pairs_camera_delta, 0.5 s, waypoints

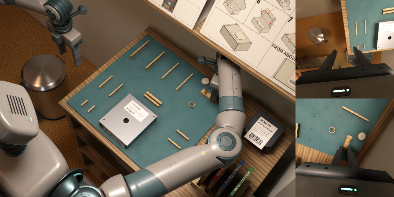R 268 -15 1505, -3 50 86, 45 -76 46, 22. L -291 -157 1413, -3 51 86, 75 58 -32, 72. Base. Camera 1331, 3 -51 -86

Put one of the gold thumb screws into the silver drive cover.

R: position x=+0 y=+6 z=+10 rotation rx=+0.0 ry=+0.0 rz=+0.0 | L: position x=+0 y=+0 z=+0
